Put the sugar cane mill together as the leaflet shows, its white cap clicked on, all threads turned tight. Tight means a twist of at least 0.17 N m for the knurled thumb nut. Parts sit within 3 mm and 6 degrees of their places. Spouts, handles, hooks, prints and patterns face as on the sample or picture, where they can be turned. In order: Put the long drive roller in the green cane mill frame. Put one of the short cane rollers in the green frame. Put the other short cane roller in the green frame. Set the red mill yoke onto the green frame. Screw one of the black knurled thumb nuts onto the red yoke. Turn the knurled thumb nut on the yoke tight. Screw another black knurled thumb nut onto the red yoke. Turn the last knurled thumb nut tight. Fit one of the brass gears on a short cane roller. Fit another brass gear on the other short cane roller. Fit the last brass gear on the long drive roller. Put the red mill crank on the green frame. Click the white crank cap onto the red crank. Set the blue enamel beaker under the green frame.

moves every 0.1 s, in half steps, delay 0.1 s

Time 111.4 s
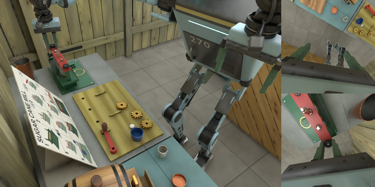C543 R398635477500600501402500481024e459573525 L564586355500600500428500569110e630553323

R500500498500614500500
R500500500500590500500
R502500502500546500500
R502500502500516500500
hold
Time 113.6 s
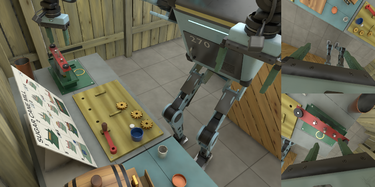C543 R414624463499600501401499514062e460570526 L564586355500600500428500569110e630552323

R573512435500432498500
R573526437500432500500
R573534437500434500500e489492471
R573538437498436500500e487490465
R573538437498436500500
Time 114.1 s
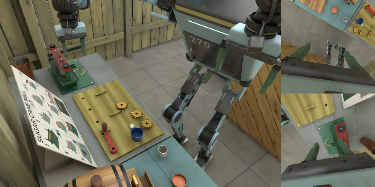C543 R435628446499600500412499452062e457569520 L564586355500600500428500569110e630553323

R574540439500434500500
R572538439500434500500
R573538437500436500500
R573538437500436500500e487496426
R572540439500434498500
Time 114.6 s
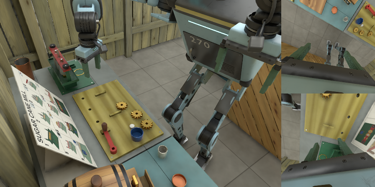C543 R455639429499600500457499410062e453569505 L564586355500600500428500569110e630553323

R570540439500434500500
R572540439500436500500
R572538439500436500500
R566538442500440500500e506512416
R559538448500448500500e510512423
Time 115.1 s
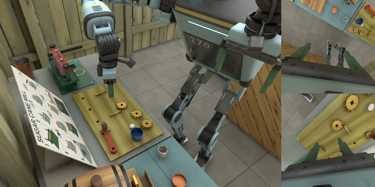C543 R475650412500600500518500402062e451571482 L564586355500600500428500569110e630553323

R537534468498466500500e509512449
R515530487498484500500e504516476
R502516496
R500508500
hold
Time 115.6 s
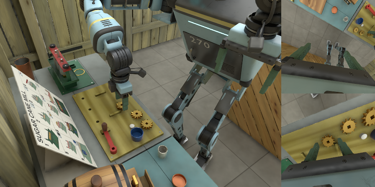C543 R484658404500600500545500411062e453574470 L564586355500600500428500569110e630553323

hold
R500486500
R500474500500498500500
R500478500500484500500
R500490500500466500500
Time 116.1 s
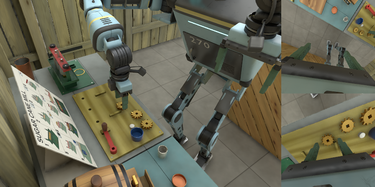C543 R483655404500600499545499411062e453573470 L564586355500600500428500569110e630553323

R500496500502446500500
R500498500502430500500e500494500
R500500500500420500500
R500500500500416500500
R500502500500416502500e500496500
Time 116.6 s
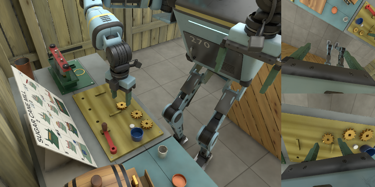C543 R484654404500600500584500446062e453572470 L564586355500600500428500569110e630552323

R500502500500416502500
R500500500500416500500
R500500500500420500500
R500502500500434500500
R502506500500450500500e500498498
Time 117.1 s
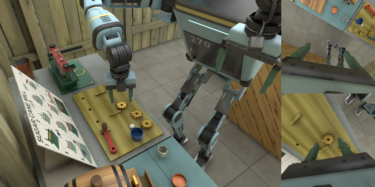C543 R484654404500600500598500521062e453572470 L564586355500600500428500569110e630552323

R500514500500472500500
R500520500500490500500
R500516500
hold
hold
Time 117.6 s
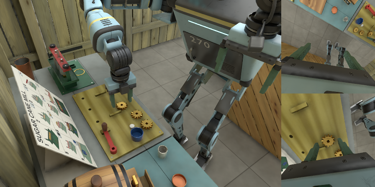C543 R484658404500600500590500544062e453573469 L564586355500600500428500569110e630553323

hold
R500510500
R500518500
R500520500
R500516500
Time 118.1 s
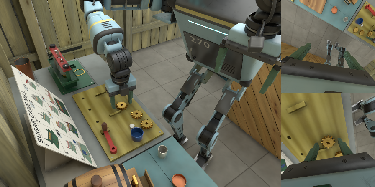C543 R484660404500600500590500544062e453575469 L564586355500600500428500569110e630553323

R500510502
hold
R500500500
R500500498500500500460
R500500498500500500460
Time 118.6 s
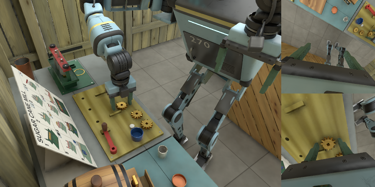C543 R484662404500600500590500544060e453576469 L564586355500600500428500569110e630553323

R500500500500500500460
R500500500500500500490
R500500500500500500490
R500500500500500500490
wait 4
R500484500
R498466502
R485446513
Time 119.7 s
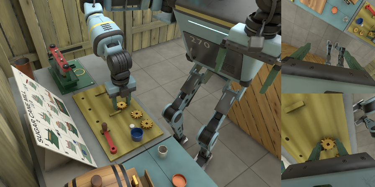C543 R484661404500600500590500544046e453575469 L564586354500600500428500569110e630553323

R469434527500498500500e493462550
R448440541e491468567
R430454555502498500500e494480584
R422460561502496500500e497486586
R422462561500496500500e502492585
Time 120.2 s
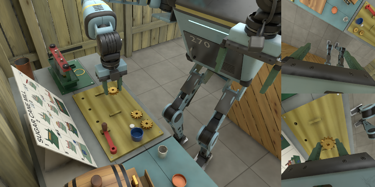C543 R473646413500600500589500545046e452568484 L564586355500600500428500569110e630552323

R424460561e506494583
R424460561500498500500
R424462561502496500500
R422462559
R422462559500498502500
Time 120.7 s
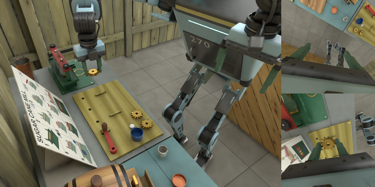C543 R451636430501600500588499548046e453567506 L564586355500600500428500569110e630552323

R422464561500496502500
R421464563e514500542
R422464561502498500500e513496533
R422466561502496500500e510500525
R422470561500496500500e508502521
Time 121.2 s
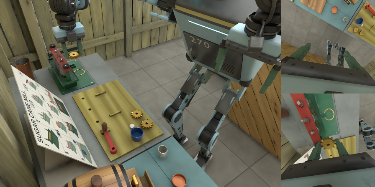C543 R430626446500600500586499550046e457568519 L564586355500600500428500569110e630553323

R419478562500498500500e505502513
R420490560500498500500e503500506
R433514552
R452536537502498502500
R474544520502498502500
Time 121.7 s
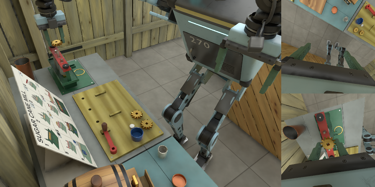C543 R409623462501600500585499553046e458569522 L564586355500600500428500569110e630553323

R491536507
R500520500
hold
hold
hold
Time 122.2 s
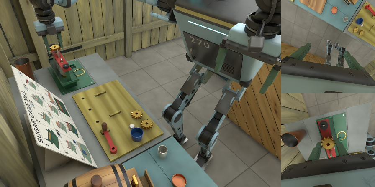C543 R406630465500600501585499553046e458571522 L564586355500600500428500569110e630553323

R500504498
R498508498
R498512500
R500514500
R502516500
R500514500
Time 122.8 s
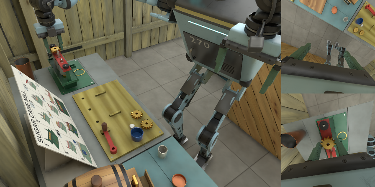C543 R405633465501600501585499553046e457572521 L564586355500600500428500569110e630553323

R500508500
hold
hold
R500502500500500500514
hold
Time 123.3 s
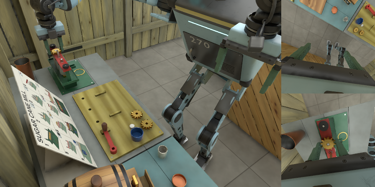C543 R405635465500600501585499553048e457572521 L564586355500600500428500569110e630553323

hold
hold
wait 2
R500484500
R504466496
R522450484500502500500
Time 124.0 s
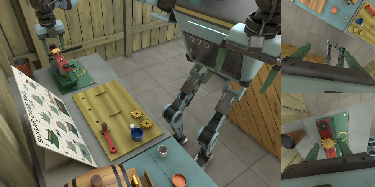C543 R405633465500600501585499553060e457572521 L564586355500600500428500569110e630553323

R543446468
R563458450500502500500
R576480439500504500500e499484492
R583502436e495486485
R583518436500504498500e494490481
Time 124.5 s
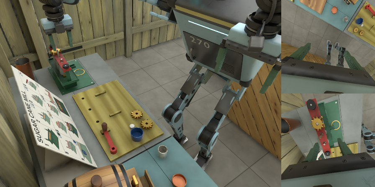C543 R421623453500600501586500551060e458569521 L564586355500600500428500569110e630553323

R583528438500504498500
R581530438
R581530436498502500500
R581532438498504500500
R579532437500504500500e487490446
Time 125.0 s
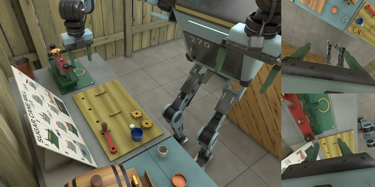C543 R443631436500600501587500548060e455568513 L564586355500600500428500569110e630553323

R579532437500504498500e488488437
R579532437500504498500
R581534438498504500500
R581532438
R581532438500504500500e498502415
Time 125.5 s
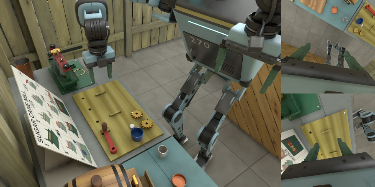C543 R465640419500600500589500545060e452566495 L564586355500600500428500569110e630553323

R579534437e505498406
R579534437500504500500
R581534438
R579532437498504500500
R574530443
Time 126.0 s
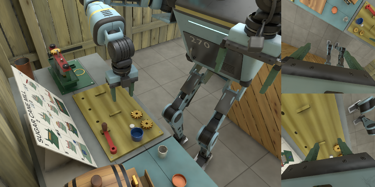C543 R487649401500600501591500542060e454568469 L564586355500600500428500569110e630553323

R565530450e528514424
R542530466498502500500
R518530484
R504520496500500498500
hold
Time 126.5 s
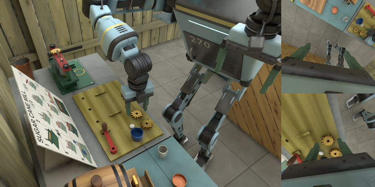C543 R499657392500600500591500541060e460573452 L564586355500600500428500569110e630552323

hold
hold
R500510502
R500518502
R500520502
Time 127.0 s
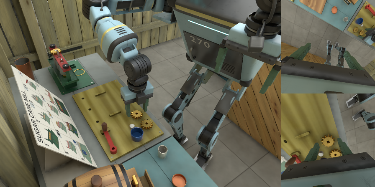C543 R499659392500600500591500541060e459574452 L564586355500600500428500569110e630552323

R500518500
R500510500
hold
R500500500
R500500500500500500460
R500500500500500500460
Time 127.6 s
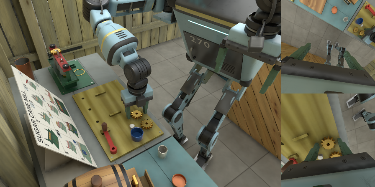C543 R499662392500600500591500541060e460576452 L564586355500600500428500569110e630552323

R500500500500500500460
R500500500500500500490
R502500500500500500490
R502500500500500500490
R500500500
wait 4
R500486500
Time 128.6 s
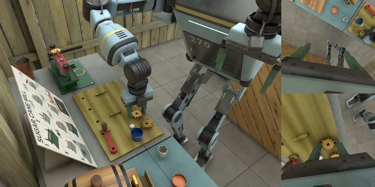C543 R499662392500600500591500541046e460576452 L564586355500600500428500569110e630552323

R498468502
R487448509
R470438521500498500500
R446446537500496500500e478466564
R427460549500496500500e474476578
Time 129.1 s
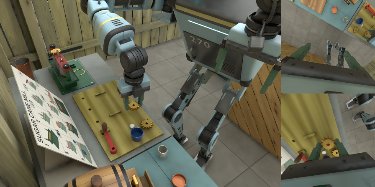C543 R495651395500600500591500542046e458571457 L564586354500600500428500569110e630552323

R420468554500496500500e477484588
R418470554e484486585
R418470554502496500500
R420468554
R418468554500496500500
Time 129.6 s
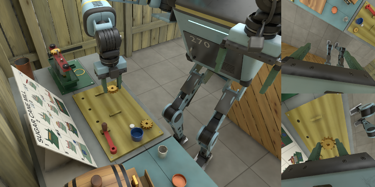C543 R473642410500600500589499545046e452566480 L564586355500600500428500569110e630552323

R418470554
R418470554500496500500e505492567
R418468552502496502500e506496559
R418468554e507502553
R418470554500496500500e509500551
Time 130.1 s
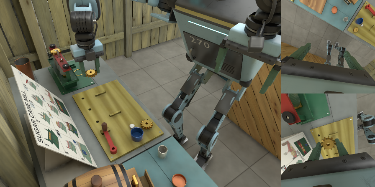C543 R450633425500600500588500548046e452566500 L564586354500600500428500569110e630553323

R418474556500496500500
R418476554502496500500
R416478554
R418484554500496502500
R429492547500496502500
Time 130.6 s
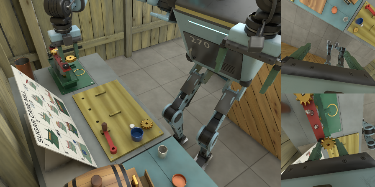C543 R427627440501600501586499551046e455567511 L564586355500600500428500569110e630553323

R444502539e501500506
R466514521
R485522507
R498518502
hold
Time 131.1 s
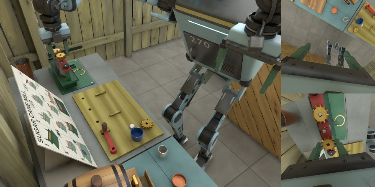C543 R417630447500600501585499552046e455569514 L564586355500600500428500569110e630553323

hold
hold
R500502498500498500500
R500506498
R500508498500498500500
R500508500
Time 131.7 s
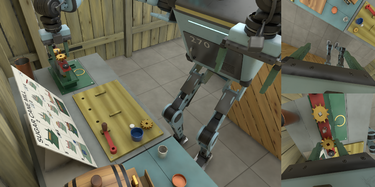C543 R417631447500600501585500553046e455569514 L564586355500600500428500569110e630553323

R500510500
R500512500
R500512500
R500510500
hold
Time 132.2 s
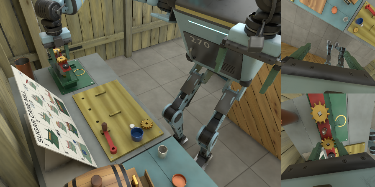C543 R417634447500600501585500553046e455570513 L564586355500600500428500569110e630553323

hold
R500500500
hold
R500502500500500500514
hold
hold
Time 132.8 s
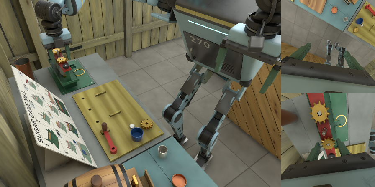C543 R417635447500600501585499553060e455570513 L564586355500600500428500569110e630553323

hold
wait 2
R500484500
R504468498
R519458486500506500500
R537458473500512500500
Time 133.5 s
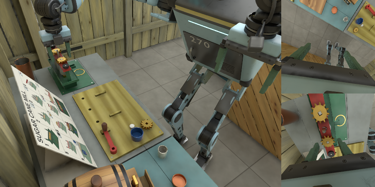C543 R418631446500600501585500553060e455570514 L564586355500600500428500569110e630553323

R558474458500518500500
R576492445500522500500e496484478
R583506438500524498500e495480469
R583514438500526498500
R580522440500526500500
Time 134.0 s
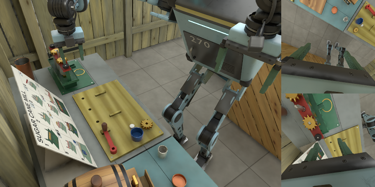C543 R436627433500600501594500535060e454565509 L564586355500600500428500569110e630552323

R580526442498524500500
R580528442498524500500
R580530442500526498500e496490437
R580530440500526498500
R578528441500524500500
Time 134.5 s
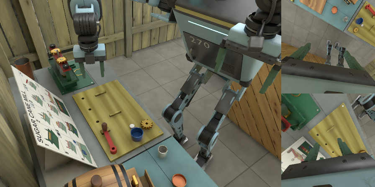C543 R458635417500600501599500512060e452564494 L564586355500600500428500569110e630553323

R578528441498524500500
R580530442498524500500
R580530442500524500500
R578530441500524500500e516504415
R578530441498524500500e523506414
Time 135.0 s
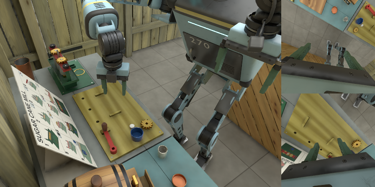C543 R480643401500600501599500490060e454565472 L564586355500600500428500569110e630553323

R578530439498526500500e529512410
R580532442500526500500e533514411
R578528441500524500500e538514417
R572528447498522500500e540518426
R563528452498520500500e539520435
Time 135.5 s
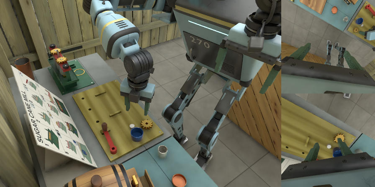C543 R501651385500600500594501467060e462568448 L564586354500600500428500569110e630553323

R541528470
R517528488500504500500
R502518496
hold
R500500500
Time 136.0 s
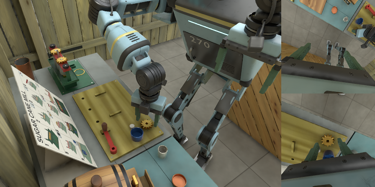C543 R509657379499600500592501460060e468572438 L564586355500600500428500569110e630553323

hold
R500502502
R500510502
R500520504500500498500
R500522502
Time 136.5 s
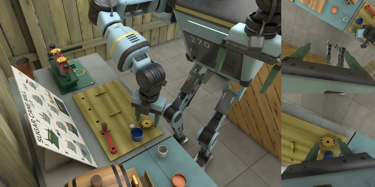C543 R509659379500600500592500460060e468573438 L564586355500600500428500569110e630553323

R500520502
R500512500
hold
hold
R500500500500500500460
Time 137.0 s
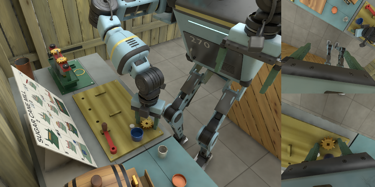C543 R509662380500600500592500460060e468576438 L564586355500600500428500569110e630553323

R500500500500500500460
R500500500500500500460
R500500500500500500460
R500500500500500500490
R500500500500500500490
R500500500500500500490
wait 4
R500484500
R498466502
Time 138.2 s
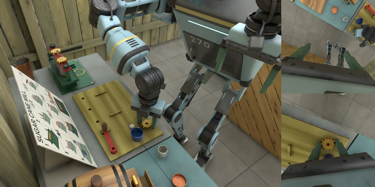C543 R509662380500600500592500460046e468576438 L564586355500600500428500569110e630553323

R485448513498494500500
R469440527500488500500
R446450543500480500500e466462561
R428466555500474500500
R421472563500472500500
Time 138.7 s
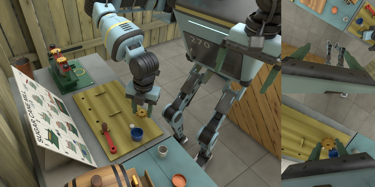C543 R502650385500600500595500468046e463568447 L564586354500600500428500569110e630553323

R421474563502472500500
R421474563502472500500
R419474562500470500500e477490592
R419474564500470500500e483490591
R421472563500472500500e490492585
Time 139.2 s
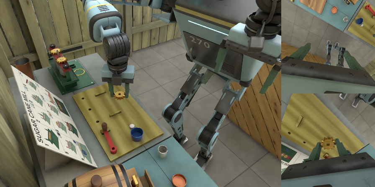C543 R480643402501600500600499495046e454565472 L564586354500600500428500569110e630553323

R421474563500472500500
R419474562502470502500
R420474560502470502500
R420472560500470500500
R421474563500472500500e507506567
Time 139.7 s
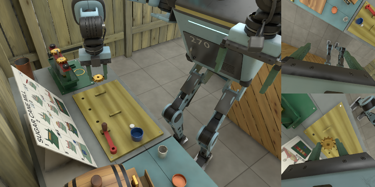C543 R458636419500600500597500522046e452565495 L564586355500600500428500569110e630553323

R421474565500472500500e510502561
R419472562500470500500e511502553
R419472562502470502500e511502547
R421472563502470502500
R422470561500470500500
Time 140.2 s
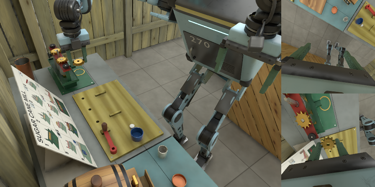C543 R436629437501600500588499548046e455566511 L564586355500600500428500569110e630553323

R422470561500472500500
R424472561502472502500
R433480552500474502500
R446490541500480500500
R468508523502488500500
